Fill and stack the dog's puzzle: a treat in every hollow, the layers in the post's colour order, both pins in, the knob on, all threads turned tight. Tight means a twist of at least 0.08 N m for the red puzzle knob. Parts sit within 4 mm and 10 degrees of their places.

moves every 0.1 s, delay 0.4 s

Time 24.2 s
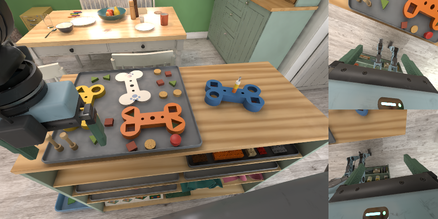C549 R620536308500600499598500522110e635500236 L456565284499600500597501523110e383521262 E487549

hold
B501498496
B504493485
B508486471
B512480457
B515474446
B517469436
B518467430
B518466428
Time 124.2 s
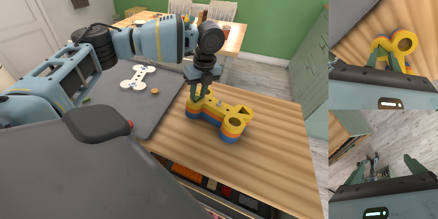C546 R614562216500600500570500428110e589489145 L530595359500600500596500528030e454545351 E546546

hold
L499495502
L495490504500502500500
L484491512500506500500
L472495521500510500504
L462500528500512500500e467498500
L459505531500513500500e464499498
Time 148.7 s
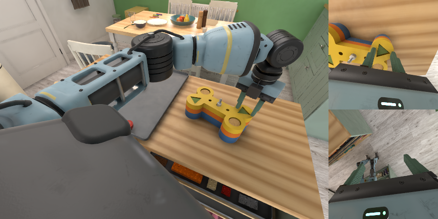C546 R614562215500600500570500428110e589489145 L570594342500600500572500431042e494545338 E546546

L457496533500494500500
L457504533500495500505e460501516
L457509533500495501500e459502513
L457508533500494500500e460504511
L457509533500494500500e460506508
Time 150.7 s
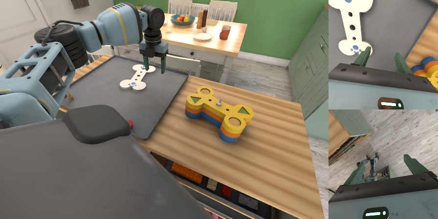C546 R613562215500600500570500428110e589489145 L486595405500600500594499465068e433544350 E546546

L482520514
L493516507501498500500
L498508502501499500500
hold
hold
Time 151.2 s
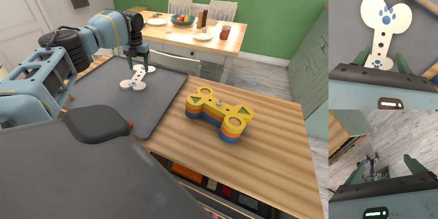C546 R613562215500600500570500428110e589489145 L467602419500600499596499474072e434547350 E546546

L501503500
L501508500e501499500
L501513500
L501515500
L501515499
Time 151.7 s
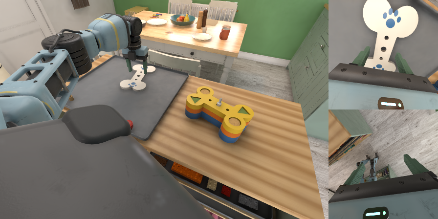C546 R613562215500600500570500428110e589489145 L465607421500600500597500475072e434549350 E546546

L500509500500501500500
L500504500
hold
hold
L500500500500500500474
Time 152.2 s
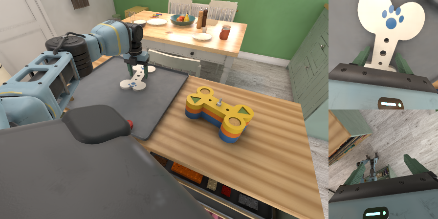C546 R613562215500600500570500428110e589489145 L466614421500600500597500475072e435551350 E546546

hold
hold
hold
L500499500
L500494500500499500500
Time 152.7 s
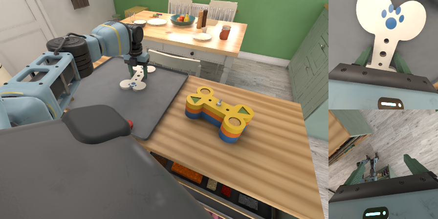C546 R613562215500600500570500428110e589489145 L466614421500600500597500474058e436551350 E546546

L500487500500498500490
L502474498500495500500
L506463495500492500500
L513458489500489500500
L520460483500488500500
L529470476500488500500
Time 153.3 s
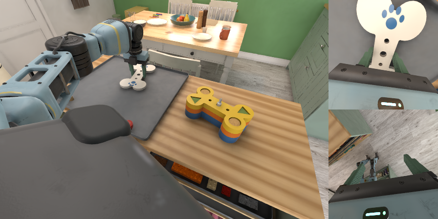C546 R613562215500600500570500428110e589489145 L466612421500600500597500476054e435550350 E546546

L535480470499487500500e497491499
L538489467499487500500e501494500
L540493466499487499500e503497500
L540495466499487499500
L539496466499487500500
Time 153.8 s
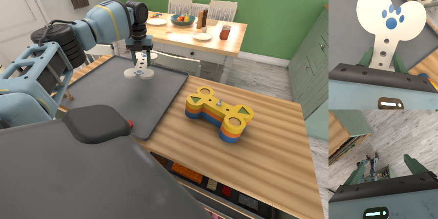C546 R613562215500600500570500428110e589489145 L475592414500600501600500495054e432544350 E546546

L541495465500487500500
L540495466500487500500
L540495466499487500500e521496502
L539495466499487500500e521495501
L540494466500488499500e524496501
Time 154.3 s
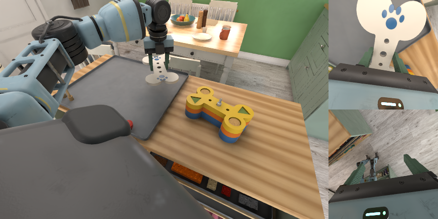C546 R613562215500600500570500428110e589489145 L496588395500600500598500520054e434542350 E546546

L540495466500488500500e527497500
L539495467500487500500e529496499
L539495466500487500500
L540495466499487500500
L539496467499487500500
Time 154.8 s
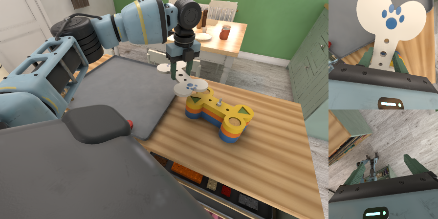C546 R613562215500600500570500428110e589489145 L518585377500600500590500543054e446540351 E546546

L536498469500488500500
L531501473500490499500e528496493
L521505482500493499500e518499495
L511506491500496500500
L504506496
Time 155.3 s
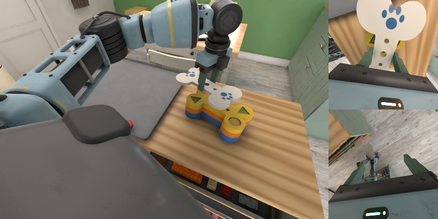C546 R613562215500600500570500428110e589489145 L539583359499600500577501564054e464539350 E546546

hold
hold
hold
L499504500
L499510501
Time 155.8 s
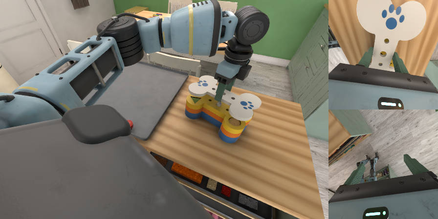C546 R613562215500600500570500428110e589489145 L549585350499600500569501572054e474539347 E546546

L499516501501500500500
L500517500
L500515500
L500512500
L500507500
hold
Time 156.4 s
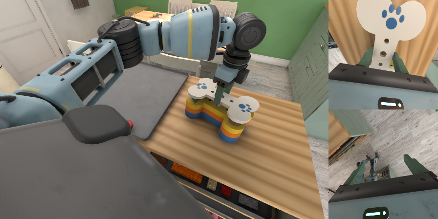C546 R613562215500600500570500428110e589489145 L549589350499600500569500572054e473541348 E546546

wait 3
L500500500
L500502500
L500503500500500500514
L500502500
hold
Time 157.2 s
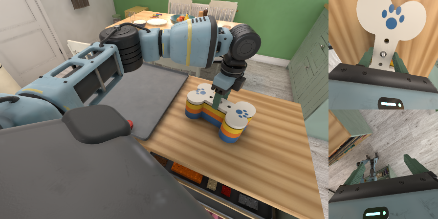C546 R613562215500600500570500428110e589489145 L549595350499600501569500572054e473544348 E546546

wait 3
L500494500
L498487500
L491478502500503500500
L480474504500506500496e480487505
L465480506500510500500e466489507
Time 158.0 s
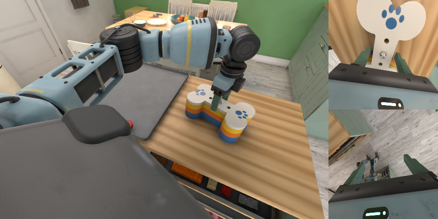C546 R613562215500600500570500428110e589489145 L549596350499600501569500572068e473544348 E546546

L453490508500512500496e454496508
L448496509500512500500e449499506
L446501509499512501497
L447499509500513500500
L448501509500513500500
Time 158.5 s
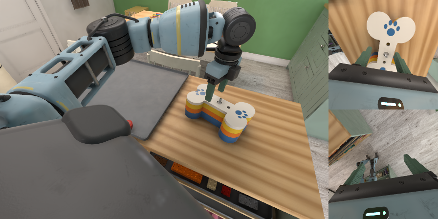C546 R613562215500600500570500428110e589489145 L540586352499600501576500566064e464540350 E546546

L448501509500513500500
L447501509499513501495
L448500509500512501500
L447500509500512500500
L448501509500512500500
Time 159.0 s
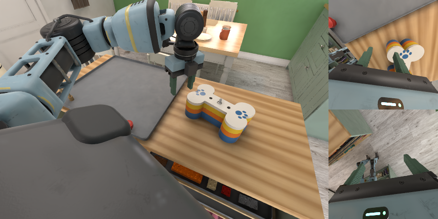C546 R614562215500600500570500428110e589489145 L515585356500600501588499548059e436541351 E546546

L448501509500513501495
L448500509500513501500
L448500510500512500500
L448500510500512500500
L447501509500513501495
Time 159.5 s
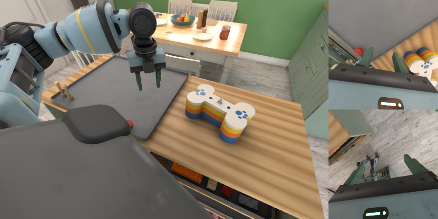C546 R614562215500600500570500428110e589489145 L483585361500600501597499524054e409543342 E546546

L448501509500513501500e472504473
L448500509500513500497e476507473
L448500510500513500500
L447501509500513501500
L447501509500513501500
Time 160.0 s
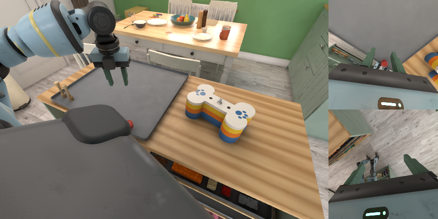C546 R614562215500600500570500428110e589489145 L454585366500600501600500500044e389543327 E546546

L448500509500513501495
L448500510501512500500e489504481
L449501510501512500500e491505484
L452504508500512501500e494502489
L459507507500511501500
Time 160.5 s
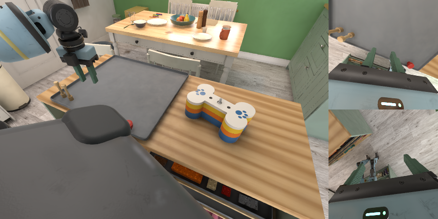C546 R613561215500600500570500428110e589489145 L425585371500600500597500476041e378545312 E546546

L472509505500507501500
L485508503500504501500
L495505501
L499502500
hold
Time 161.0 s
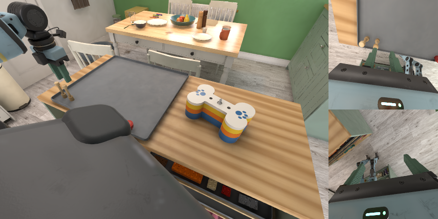C546 R614562216500600500570500428110e590489145 L399588375501600500589499455036e373547304 E546546

hold
L500503501
L500508502
L501513502
L501517501
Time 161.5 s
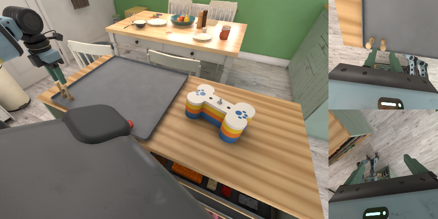C546 R614562216500600500570500428110e589489145 L395590376500600500588500452036e373546304 E546546

L500514500501500500500
L500509500
L500504500
hold
hold
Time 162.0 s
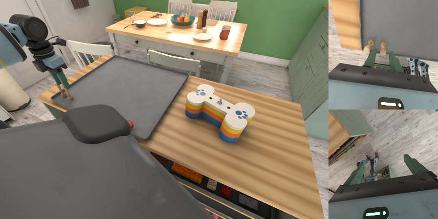C546 R614562216500600500570500428110e589489145 L395596377500600500588500452036e373547304 E546546

L500500500500500500477
hold
hold
hold
hold
hold
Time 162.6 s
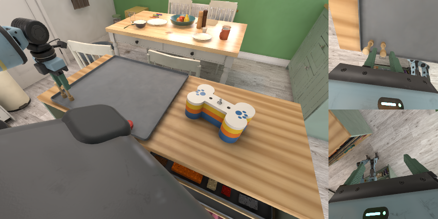C546 R614562216500600500570500428110e589489145 L395597377500600501588501452033e373547303 E546546

L500497500500500500494
L500490500
L504480499e501501502
L511469498500501500500e503501506
L525469497
L541478495499501500500
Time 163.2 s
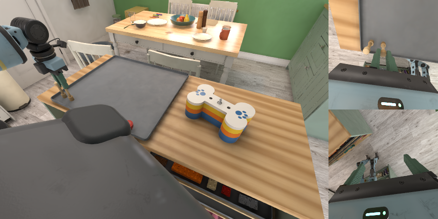C546 R614562216500600500570500428110e589489145 L395597377500600501588501452016e373547303 E546546

L551487493
L554493492500501499500
L555494492500502499500
L555494492
L554495492
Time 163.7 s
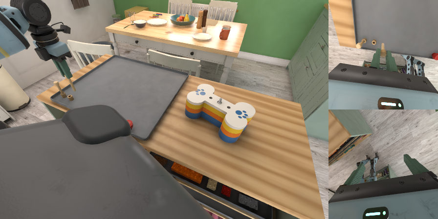C546 R613561215500600500570500428110e589489145 L409583375499600501587501451016e374545307 E546546

L555495492500501499500
L556495492499502500500
L554495492
L554495492500501500500
L555495492500502499500
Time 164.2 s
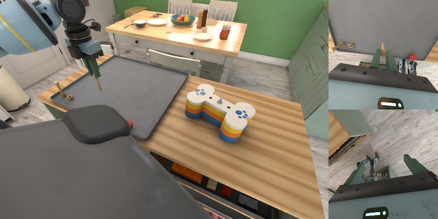C546 R613561215500600500570500428110e589489145 L438579371500600501586501449016e382544319 E546546

L555495492e537496528
L555495492e541493526
L554494493500501500500e543492523
L554495492500502500500
L555495492
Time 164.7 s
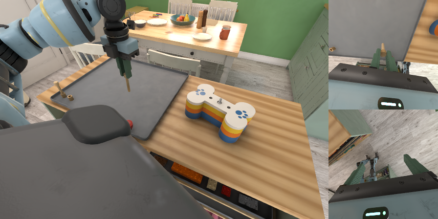C546 R613561215500600500570500428110e589489145 L468577366500600500584500446016e399543335 E546546

L554495492
L555494492500501499500
L554495492500502499500e549491507
L554495492
L555495493501501500500
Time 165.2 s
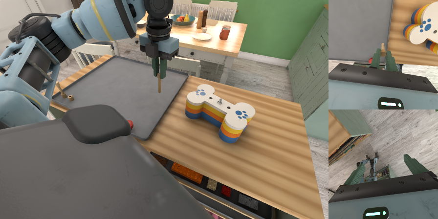C546 R614562215500600500570500428110e589489145 L498574363499600500583501445016e423540348 E546546

L553498493
L549499493501501500500
L538502494500501499500
L523507497500501499500
L510507499
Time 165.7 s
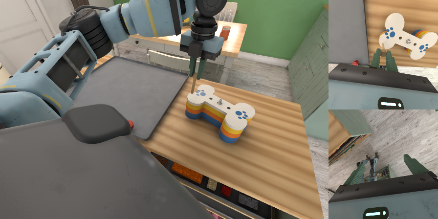C546 R614563216500600500570500428110e590489145 L529572359499600500582501443016e452537351 E546546

hold
hold
L500500500
hold
L501501501
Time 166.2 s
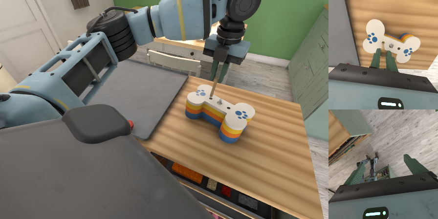C546 R614562216500600500570500428110e590489145 L543574357500600501581501442016e469537349 E546546

L501502501500500499500
L501504501
L500505500
L499507500
L499507500
L500509500
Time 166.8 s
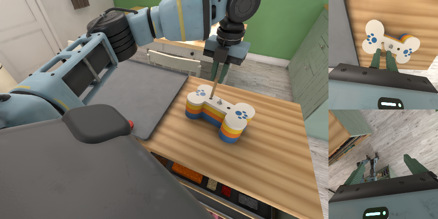C546 R614562216500600500570500428110e590489145 L543575357500600501581500442016e469537349 E546546

L500512500
L500515500e497504501
L500515500e497504501
L500515500e498506501
L500516500e498507501
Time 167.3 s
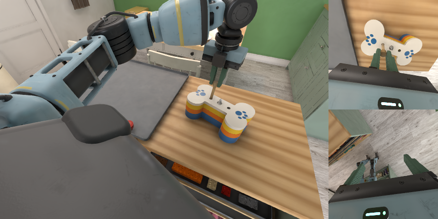C546 R614562216500600500570500428110e590489145 L543579357501600501581500442016e468539349 E546546

L500517500
L500516500
L500514500
L500513500
L500509500500500500513
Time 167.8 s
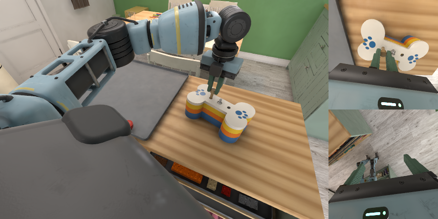C546 R613562215500600500570500428110e589489145 L543587357501600501581500442016e467541349 E546546

hold
L500501500
hold
hold
hold
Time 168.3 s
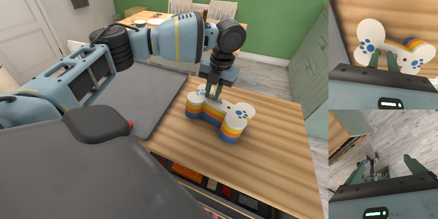C546 R613562215500600500570500428110e589489145 L543593357501600501581500442029e466545350 E546546

L500494500
L498487500
L486481502
L472479505
L459485507
L450493508e451496503
L447499509
